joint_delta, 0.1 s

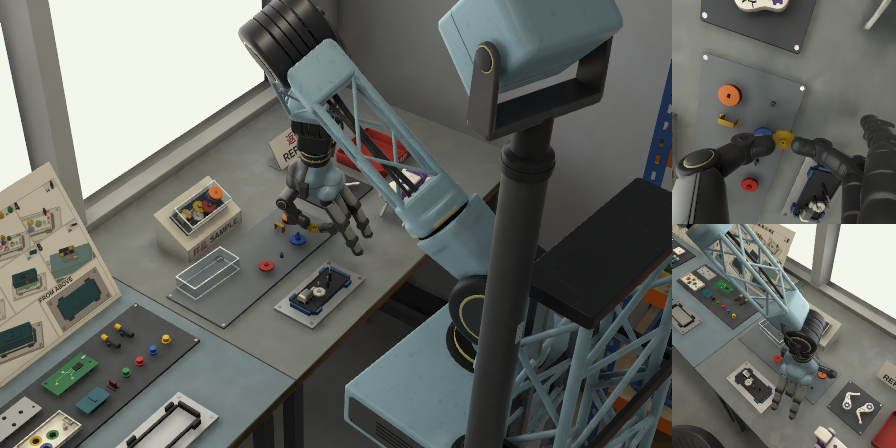R joints -14 48 -41 113 51 39 98, 636 -186 847, 1 0 -100, -93 -36 -1, 18, tips 0 -23 158, 30 105 171, 0 19 160, -30 107 171. Torso joints 515. Camera -540 1043 2237, 52 -58 -63, -73 -68 1

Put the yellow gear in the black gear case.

R459467494563504475519485t500508496i500493504m500488494r500497502
